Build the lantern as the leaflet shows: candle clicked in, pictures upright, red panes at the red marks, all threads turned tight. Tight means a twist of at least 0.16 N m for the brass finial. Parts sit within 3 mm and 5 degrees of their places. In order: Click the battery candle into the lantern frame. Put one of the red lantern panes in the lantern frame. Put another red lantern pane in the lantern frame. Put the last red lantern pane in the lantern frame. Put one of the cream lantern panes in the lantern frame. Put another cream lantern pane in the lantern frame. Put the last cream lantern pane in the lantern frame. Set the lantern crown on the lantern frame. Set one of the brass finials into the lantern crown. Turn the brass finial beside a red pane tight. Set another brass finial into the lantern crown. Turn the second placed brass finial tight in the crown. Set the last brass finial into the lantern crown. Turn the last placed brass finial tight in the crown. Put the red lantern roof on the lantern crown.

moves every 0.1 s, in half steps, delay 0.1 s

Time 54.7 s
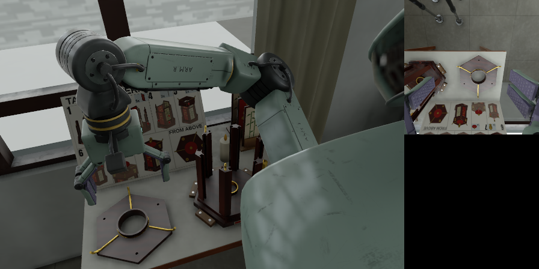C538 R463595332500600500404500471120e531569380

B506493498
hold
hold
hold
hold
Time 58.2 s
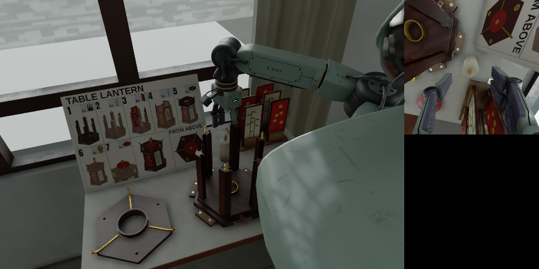C538 R512631420500600500447500585070e593585382

R501554498500500500479
R500548500
R500542500
R498524499
R500510500
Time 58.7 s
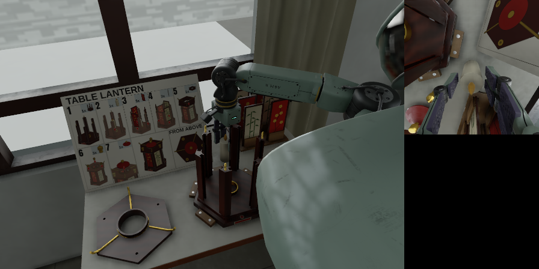C538 R512645419500600500447500585049e594591382

hold
R500498500500500500484
R500498500
hold
hold
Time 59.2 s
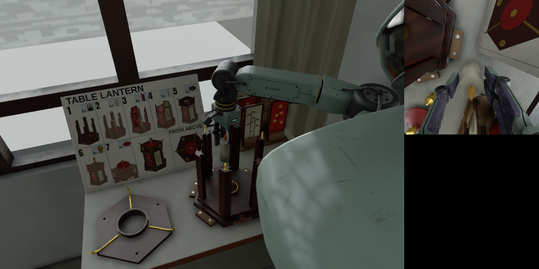C538 R512646419500600500447500585043e594592383

hold
hold
R500500500500500500495
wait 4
R500466500500498500500
R500432500500496500500
R501408498500496500500
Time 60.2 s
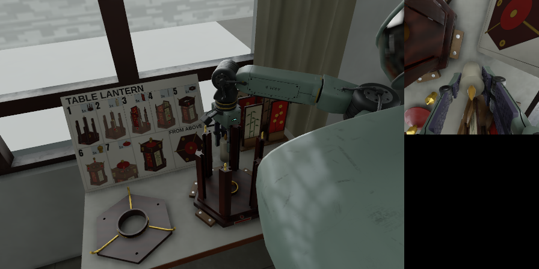C538 R512644419500600500447500585036e594591382

R501398496500494500500
R499394496500494500500
R498396493500494500500
R499398489498492499500
R500396485498492499500
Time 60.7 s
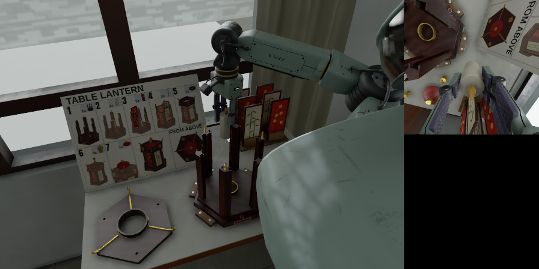C538 R512617418500600500443499582036e591578380

R499398477500492500500
R498402464501492498500
R499416448501494498500
R500428429500494500500
R504462416498494499500
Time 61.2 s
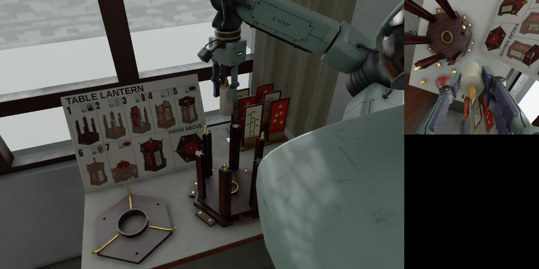C538 R512591410500600500437500578036e587566376

R507494406498492499500
R506532410498492499500
R503562420498494499500
R501584440498494501500
R501594454498492501500
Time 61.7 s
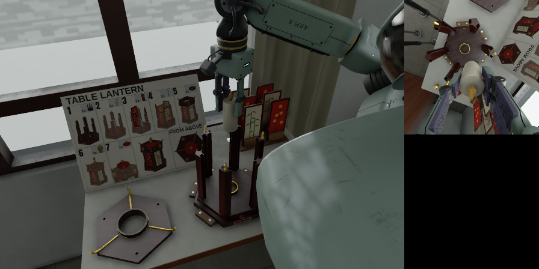C538 R513592387500600501432499573036e595565371

R501602467498492501500e525544507
R500604479498494499500e521542508
R499604489498496499500
R500602494500496500500
R499584498
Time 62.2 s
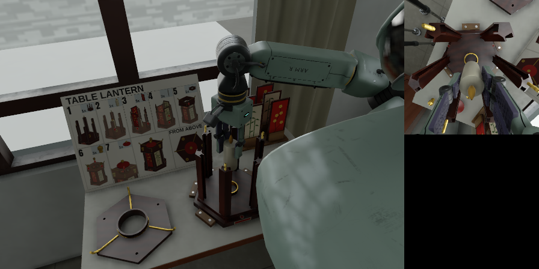C538 R513619379501600500428501569036e600576374

R501566498
R500536500
R500510500
hold
hold
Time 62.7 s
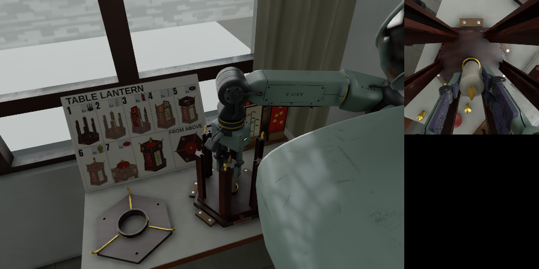C538 R512633379500600500427500568036e602583375

R501512498500500500490
R501522496
R501526498
R500524500
R500524500
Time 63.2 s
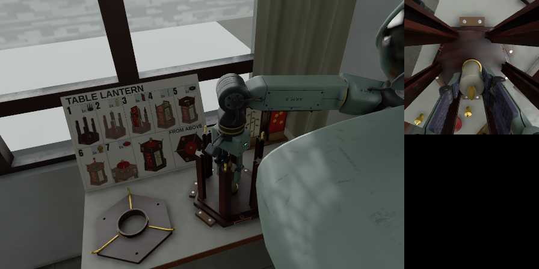C538 R513637379500600500427500568036e602585375

R500520500
R500506500
R500496500
R500494500
hold
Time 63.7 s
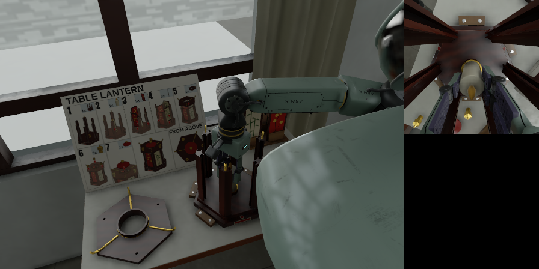C538 R513639379500600500427500568036e602585376

hold
R500494500500500500518
hold
hold
hold
hold
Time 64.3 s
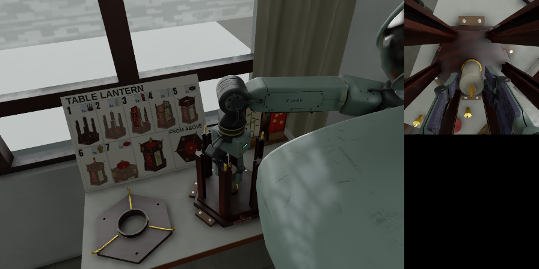C538 R513638379500600500427500568051e602585375

hold
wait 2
R500468500
R500432500
R500408500
R501402502500502500497
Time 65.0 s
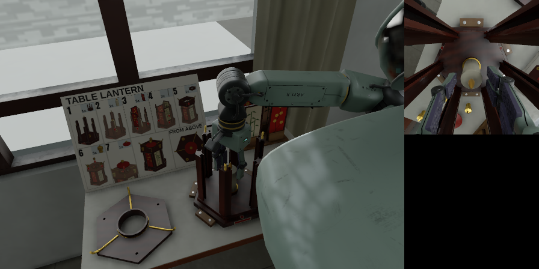C538 R513631379500600500427500568054e602582375

R505398510498508499500
R513400519498514499496
R527414537500516500500
R540428556500516500500
R550450571500516500500
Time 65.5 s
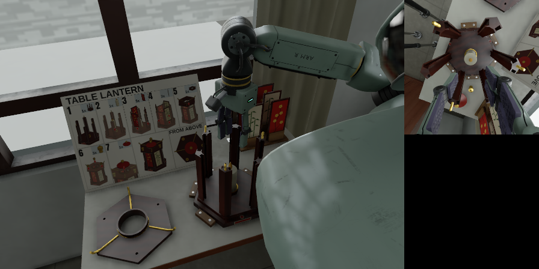C538 R516605383500600500433500574049e601572371

R555470581500516500496
R558484586501518498500
R558492586501516498497e510502493
R558498588501516498500e508502494
R559504588502516499500
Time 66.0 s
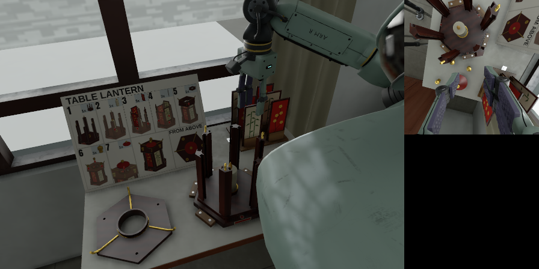C538 R530597404500600499445500583043e605572368

R559514588502518499500
R560520586502518501496e504504501
R559526582500516500500e502502501
R564532581502516499497
R560540578502516499500
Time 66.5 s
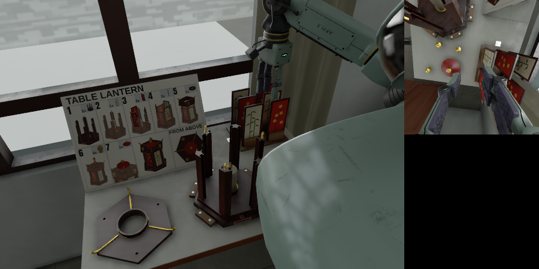C538 R546601426499600499458501591039e605573368

R558544573502516499500
R544546555502512499500
R530542538502510499500
R515526521
hold
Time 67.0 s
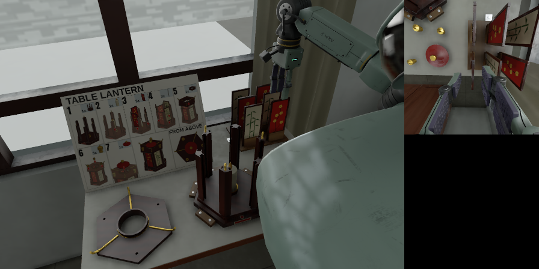C538 R559611442500600499470501595037e605579371

hold
hold
hold
R501528498
R501556496500502500491
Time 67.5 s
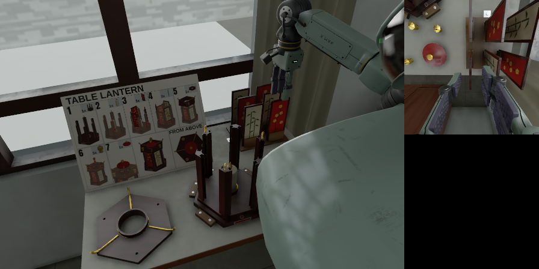C538 R559612443500600500471500596037e605579371

R501568496e517512491
R501562498500500500483e514502489
R501558498
R500550500
R500530500
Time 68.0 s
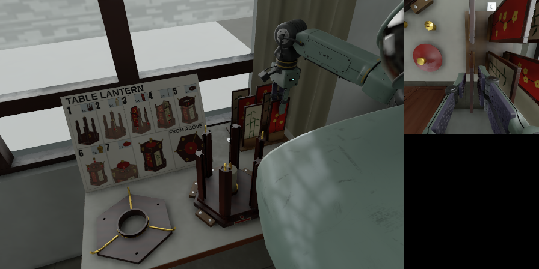C538 R559628443500600500471500596020e609583369

R500510500
R500500500
R500500500500500500480
hold
hold
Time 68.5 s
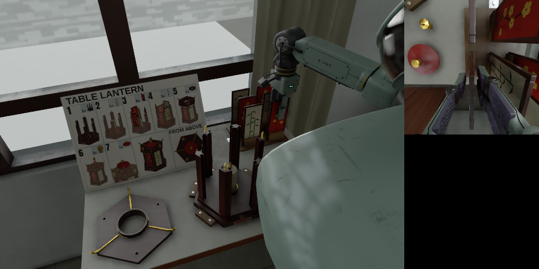C538 R559632443500600500471500596019e610585369

hold
hold
hold
hold
hold
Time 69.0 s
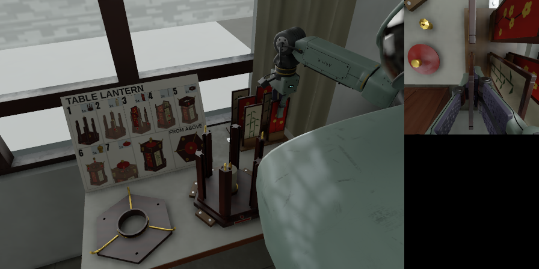C538 R559632443500600500471500596004e610585369

R500468500
R500434500500502500500
R499408498500508500500
R498406493500514500500
R492406485500522500500
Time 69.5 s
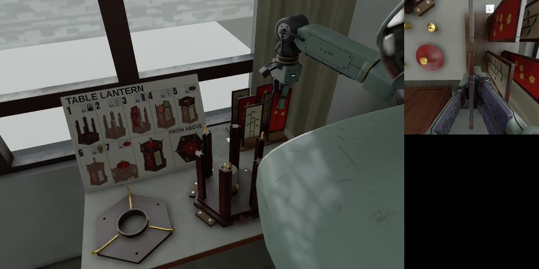C538 R559621442500600500474500596004e608580369

R486416475500530500500
R478428460500534500500
R472436448500536500500
R469450437498536499500
R464456431498536501500
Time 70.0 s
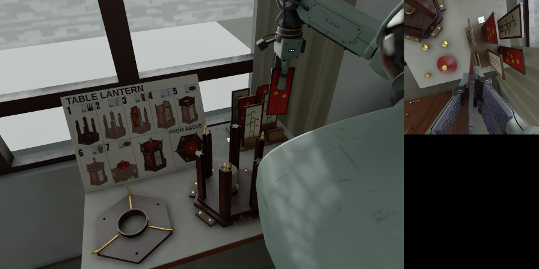C538 R555599434500600501500499600004e605567365

R460462430498536501500
R458466429498536499500e503482482
R456468429498536499500e500486485
R454468430499536502500e498490491
R449470431499536502500e493488496
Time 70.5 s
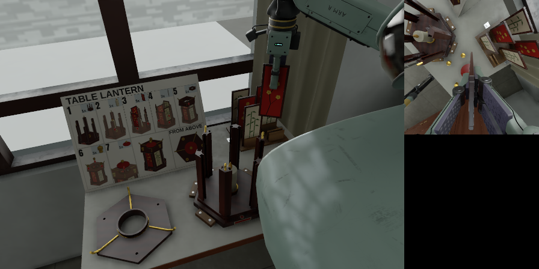C538 R544589416500600501533499594004e606560358

R447474432498536501500e488482497
R444480434498534499500e484488506
R445482438498532499500e483498516
R453490447498528501500e486506519
R467498463499520502500e491502510
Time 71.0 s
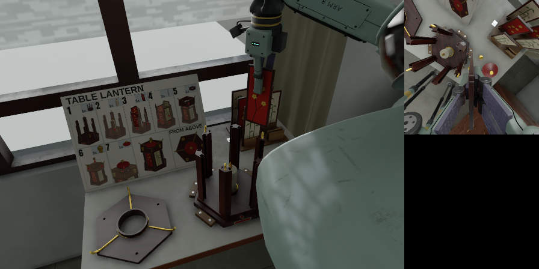C538 R530582398501600501561499579004e603557358

R484502483499510502500
R493500494
hold
hold
R500512500
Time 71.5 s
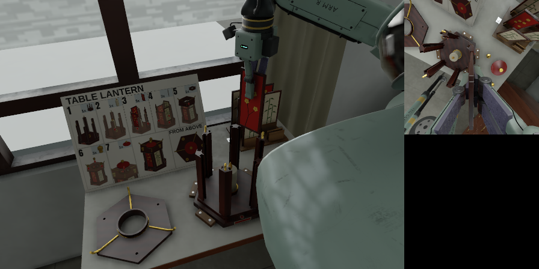C538 R526582393500600500568500573004e602557359

R499524502
R501538502
R502550501
R500574500
R500592500
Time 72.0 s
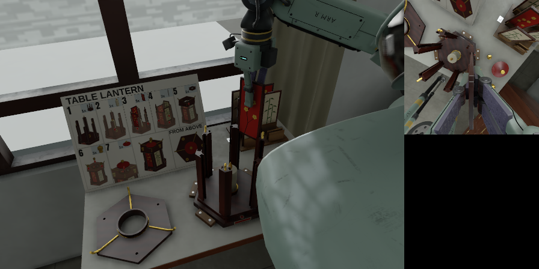C538 R526590393500600500568500573004e604560360

R500604500
R500606500
R500596500
R500590500
R500570500
